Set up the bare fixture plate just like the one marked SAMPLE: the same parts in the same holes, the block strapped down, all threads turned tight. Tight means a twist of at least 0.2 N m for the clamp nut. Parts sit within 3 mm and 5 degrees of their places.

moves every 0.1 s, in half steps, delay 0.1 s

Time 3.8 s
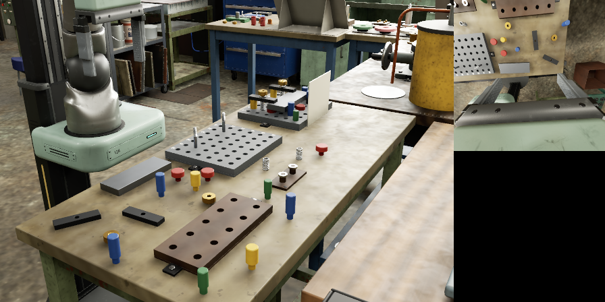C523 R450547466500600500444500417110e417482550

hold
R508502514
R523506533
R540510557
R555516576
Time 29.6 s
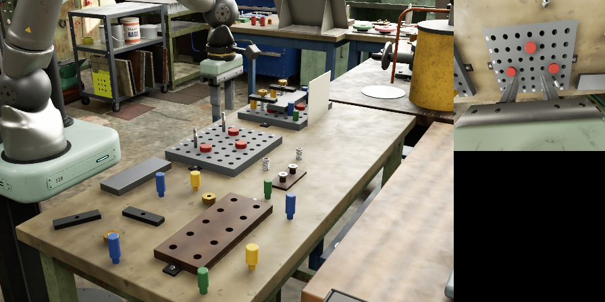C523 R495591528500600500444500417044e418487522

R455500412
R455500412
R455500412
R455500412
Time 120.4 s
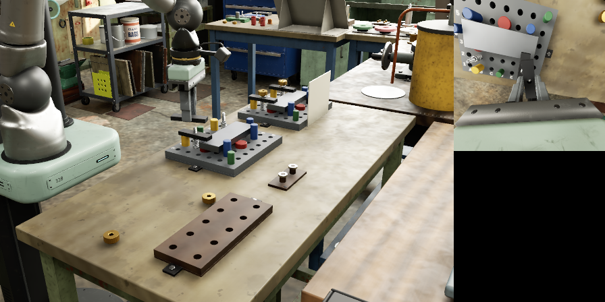C523 R478590521499600500469500405022e403482525

R555482584500526500500
R555484582500524500500
R546502568500520500500
R534524553502516498500
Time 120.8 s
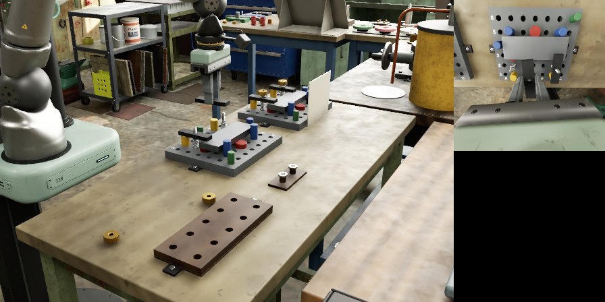C523 R491587539499600499451499413022e413485527

R521538529502510498500
R506540510
R500526500
hold
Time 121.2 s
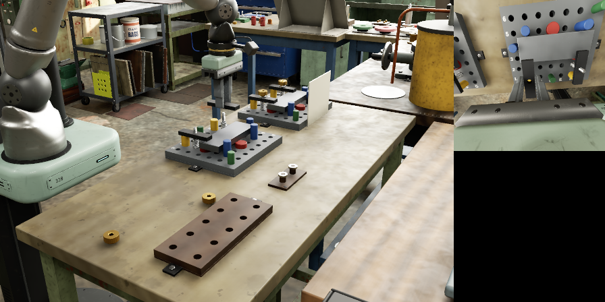C523 R496594546500600500444500417022e421488528

hold
hold
R500504500
R500508500
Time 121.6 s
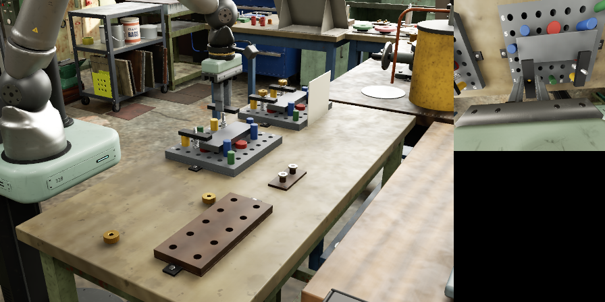C523 R496595546500600500444500417022e421489527

R500510500
R500510500
R500516500
R500520500
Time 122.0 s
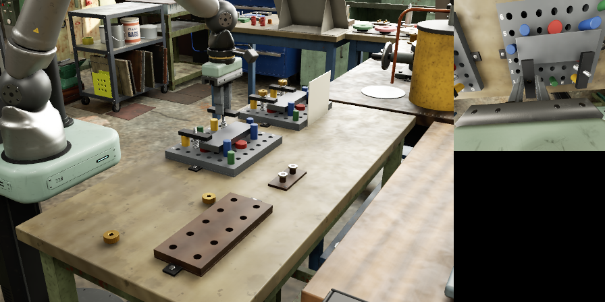C523 R496598546500600500444500417022e422489527

R500524500
R500522500
R500514500
hold
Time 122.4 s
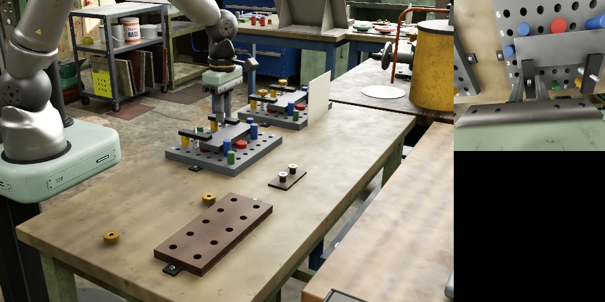C523 R496602546500600500444500417022e425491527

hold
R500502500500500500516
hold
hold
hold
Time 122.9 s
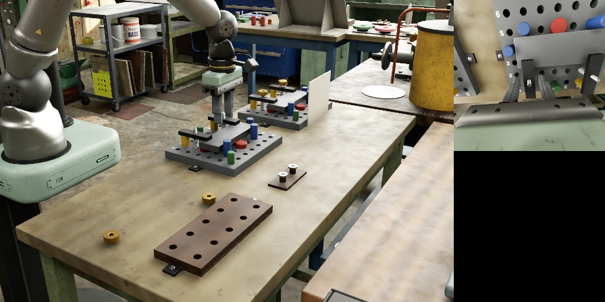C523 R496603546500600500444500417038e425491527

R500488498
R500466498
R509454486
R529456461
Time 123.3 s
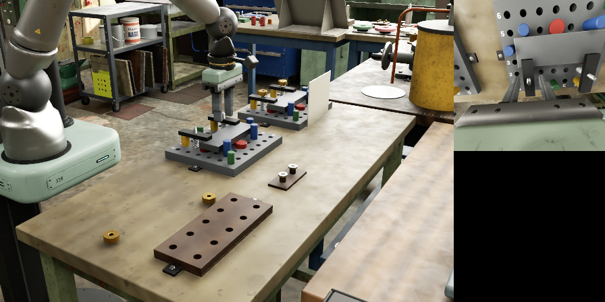C523 R496599546500600500444500417038e423490527

R546472438
R555494424e533520465
R559508418500500500496e543528460
R559512418e543532462
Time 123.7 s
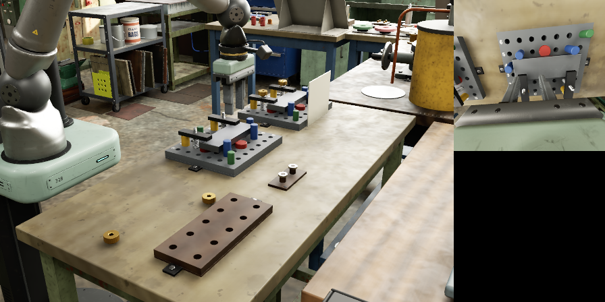C523 R505593534500600500444500417038e426491522

R557510420
R559510418
R559510418
R559512418
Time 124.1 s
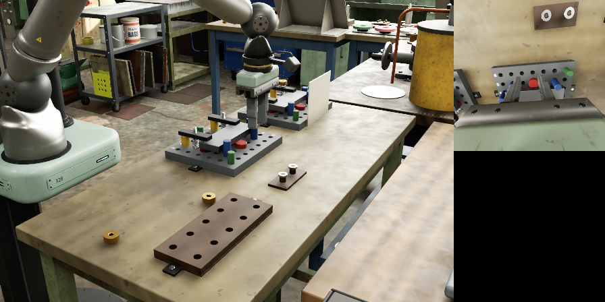C523 R517595515500600500444500417034e435499514

R557514420
R555516424
R544522438
R527532463
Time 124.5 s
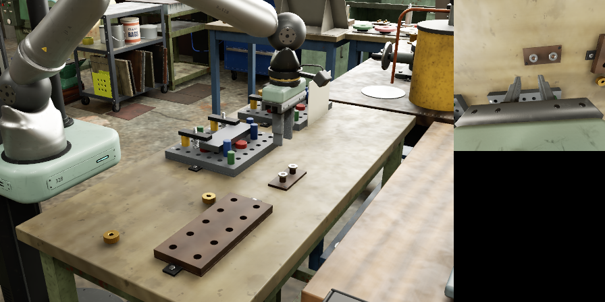C523 R530598497500600500444500417034e445510506

R511528486
R504514496
hold
hold
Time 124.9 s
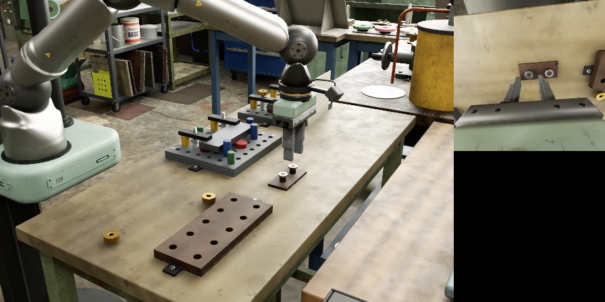C523 R533604492500600500444500417034e449515504

hold
hold
hold
R500500502
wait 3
R500514500
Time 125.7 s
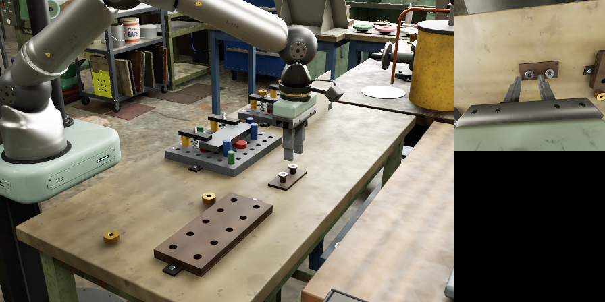C523 R533604492500600500444500417034e449515504

R500528500
R500530500
R500522500
R500514500
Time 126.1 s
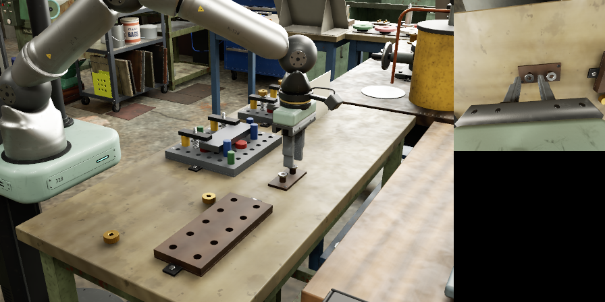C523 R533608492500600500444500417034e450516503

hold
hold
R500498500500500500466
hold
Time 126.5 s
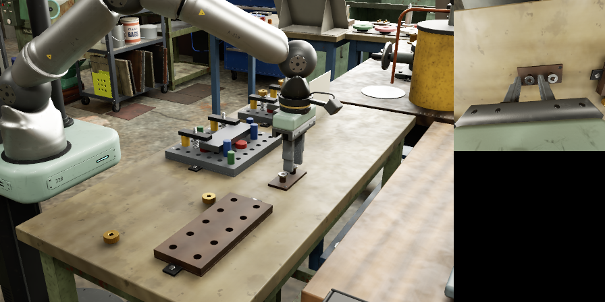C523 R533610492500600500444500417034e450517503

hold
hold
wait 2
R496476502
R486454506
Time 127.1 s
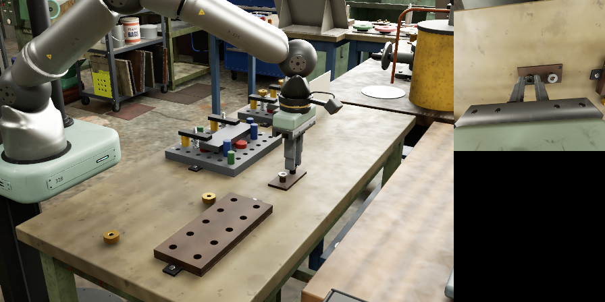C523 R533610492500600500444500417019e450517503

R455450524
R427458539
R410466545
R406474547
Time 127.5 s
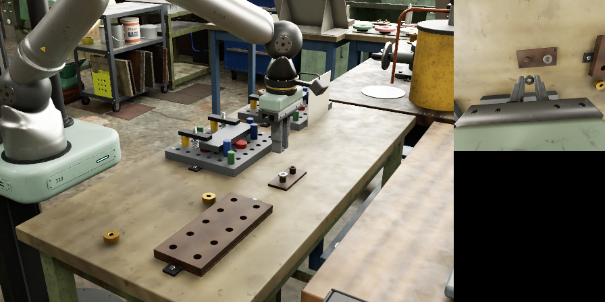C523 R524600497501600500444500417019e441506507

R406478549
R404478549
R404478549
R406478547
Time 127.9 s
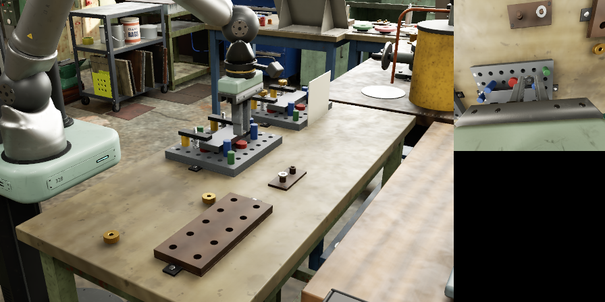C523 R503595508501600500444500417019e424492514

R408482547
R414490545
R439510532
R471528517
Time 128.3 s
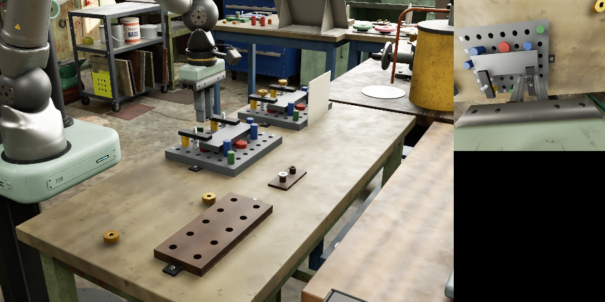C523 R483591519501600500444500417019e407484523

R490524506
R496508502
hold
hold
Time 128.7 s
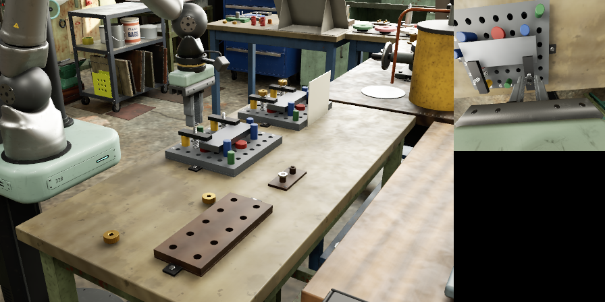C523 R479595522500600500444500417019e406483524

R502504500
R502508500
R502510500
R500512500
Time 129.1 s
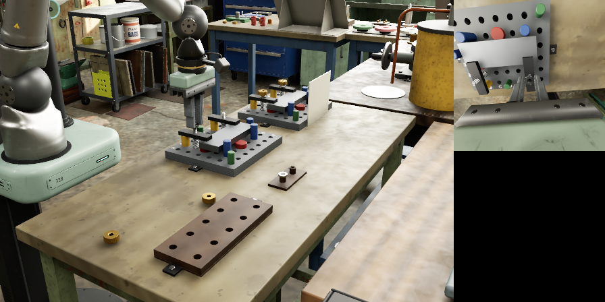C523 R479596522500600500444500417019e407483524

R500518500
R500522500
R500514500
hold
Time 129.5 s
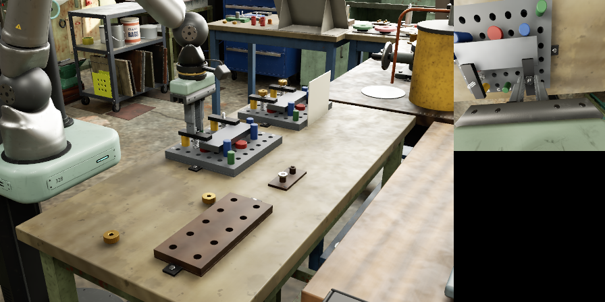C523 R479600522500600500444500417019e409484523

hold
hold
R500500500500500500517
hold
hold
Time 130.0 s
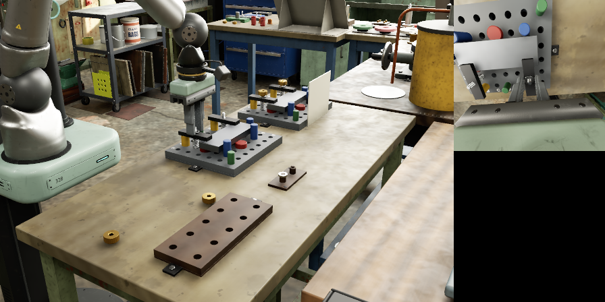C523 R479600522500600500444500417035e409484523

hold
R502488498
R506464496
R523458481
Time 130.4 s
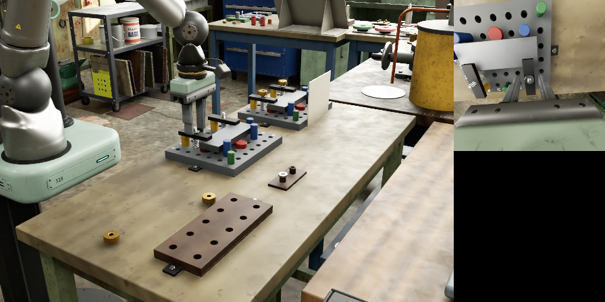C523 R480598521500600500444500417036e409484523

R555472458e527512473
R576492441
R582506435
R584512435498498500503
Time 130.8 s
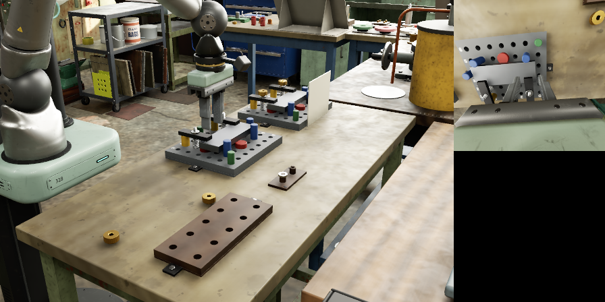C523 R492593511500600500444500417036e413486518

R586512433
R584512433
R584512435
R582514437
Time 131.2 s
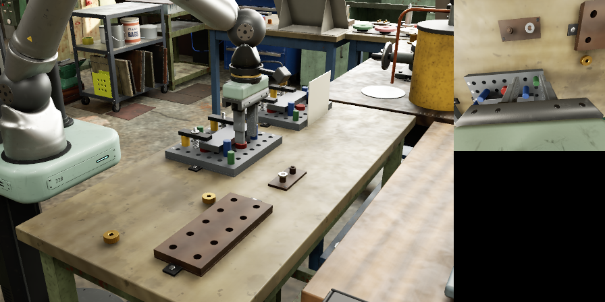C523 R510596496499600500445499417039e428496509

R580516437
R564524450
R539534471
R518530487
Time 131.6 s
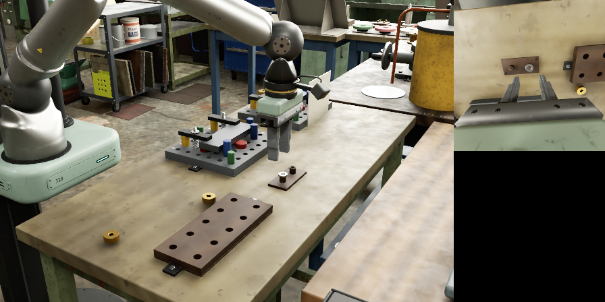C523 R526601484499600500445499417039e442509501

R506516496
hold
hold
R500514500
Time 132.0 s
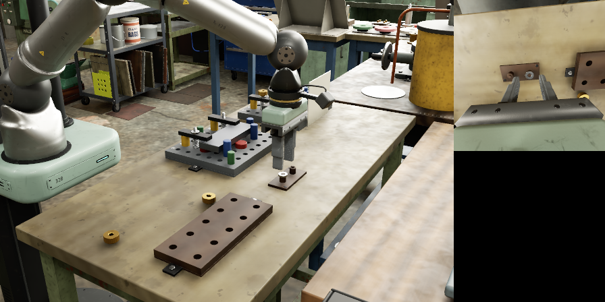C523 R527604483500600499445499417039e444512500

R500526500
R500530500
R500524502
R500512502
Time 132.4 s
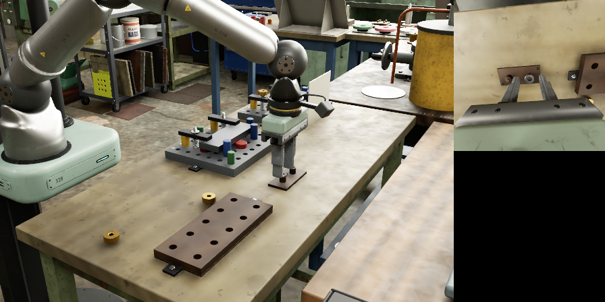C523 R527609482500600499445499417039e446514500

R500504500
hold
R500500500502502500461
hold
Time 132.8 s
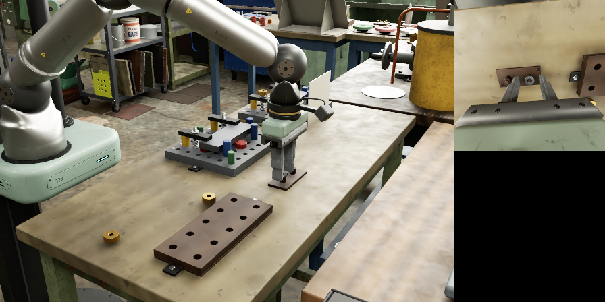C523 R527610483500600500444500417039e446514499

R500500500500500500500
hold
hold
hold
R496478506
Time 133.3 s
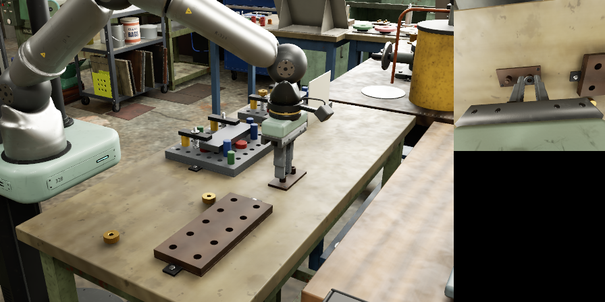C523 R527610483500600500444500417019e446514499

R493458516
R478456547
R463468571
R455474586e461452533
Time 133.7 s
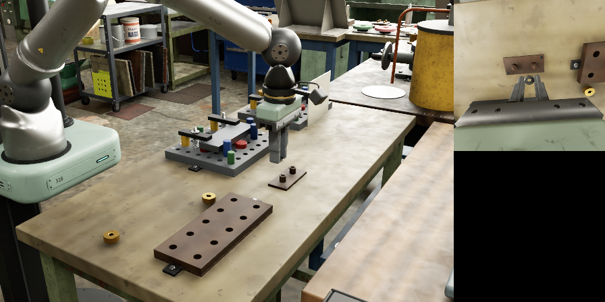C523 R524602490500600500444500417019e442509502

R455480588
R453482590
R453480592
R453480592
